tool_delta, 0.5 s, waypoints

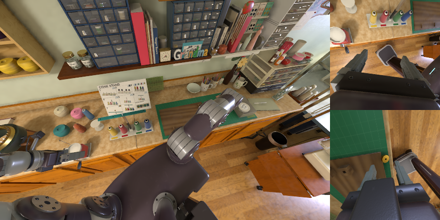R 423 855 435, -2 100 0, 25 1 -97, 55. L -435 545 119, 25 90 36, 97 -22 -12, 94. Base. Head -38 56. Camera 931, 0 83 56, 100 0 0

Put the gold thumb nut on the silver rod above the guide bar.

R505501509500501501500 L500499500 B500500500
